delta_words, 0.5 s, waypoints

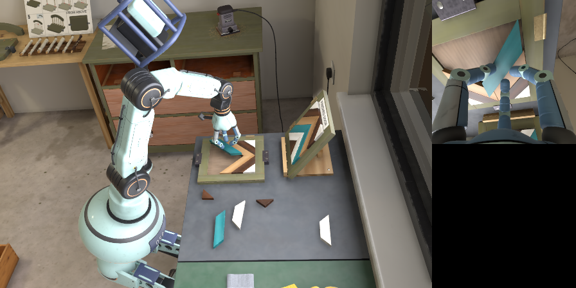R -91 1169 1363, 0 100 -1, 75 1 66, 24, tips 0 -24 146, 15 11 144, -14 11 145. Base. Camera 1226, -7 65 76, 99 11 0

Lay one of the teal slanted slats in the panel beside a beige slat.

R left 1 down 4 away 4 tipleft 1 close 14t500506498i498496499m502496498 B500500500
